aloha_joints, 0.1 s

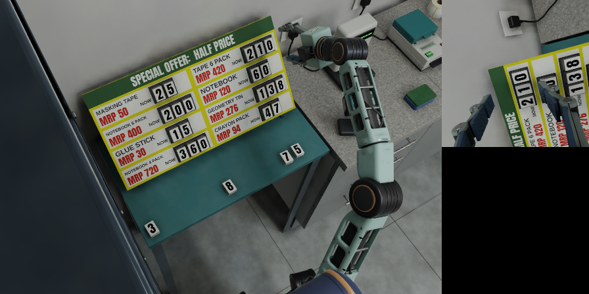R joints 55 32 60 55 -13 59 69, 705 -177 321, 75 13 -65, -63 -12 -76, 80. Torso joints 178. Base. Camera -84 331 1334, 45 -17 -87, -33 -94 2
[0.965, 0.566, 1.053, 0.952, -0.224, 1.022, 1.208, 0.58, 0.178, 0.000, 0.000, 0.000]

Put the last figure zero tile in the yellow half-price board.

[0.963, 0.555, 1.053, 0.905, -0.213, 1.079, 1.202, 0.58, 0.178, 0.000, 0.000, 0.000]
